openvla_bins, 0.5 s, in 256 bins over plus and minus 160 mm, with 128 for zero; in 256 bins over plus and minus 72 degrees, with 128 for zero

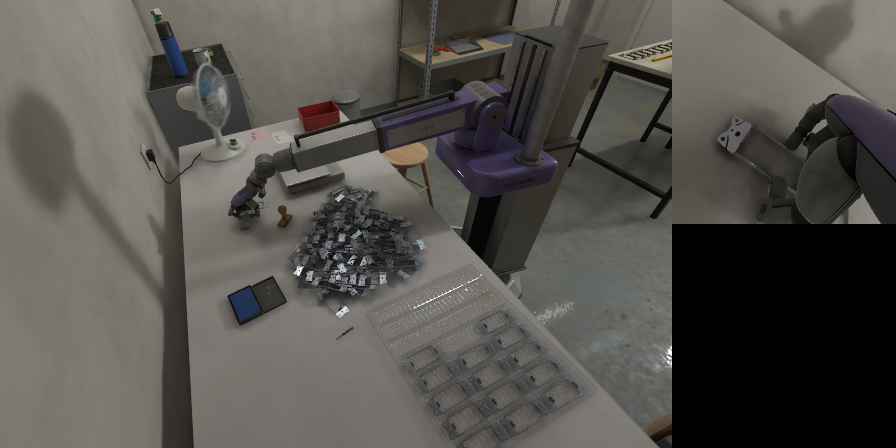R -330 -20 1263, 9 75 65, -99 13 -1, 11, tips 18 25 104, 18 70 105, 7 32 76, -8 28 68, -16 31 59. Base. Camera 819, -9 -73 -68

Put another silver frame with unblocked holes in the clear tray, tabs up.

125 100 103 128 128 128 0 128 128 128 128 128 128 128 128 126 128 128 126 127 128 127 128 128 128
